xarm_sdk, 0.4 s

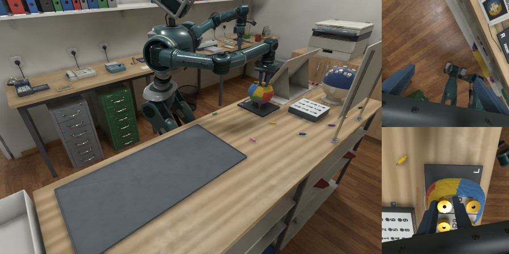R 562 -12 165, 1 0 -100, -95 32 -1, 28. L 368 331 284, 0 0 -100, 19 -98 0, 110. Base. Camera 541 -1210 642, -27 79 -56, 95 31 -2
right.set_servo_cartesian([561.8, -12.5, 164.8, -179.6, -0.1, -108.6])
right.set_gripper_position(213)
left.set_servo_cartesian([368.0, 331.1, 283.8, -180.0, -0.1, 10.9])
left.set_gripper_position(850)
base.move(0.0, 0.0, 0.0)

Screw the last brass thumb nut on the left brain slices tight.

right.set_servo_cartesian([561.3, -11.7, 164.9, -179.6, -0.2, -53.5])
right.set_gripper_position(288)
left.set_servo_cartesian([367.9, 331.1, 284.0, -180.0, -0.1, 10.9])
base.move(0.0, -0.1, 0.0)
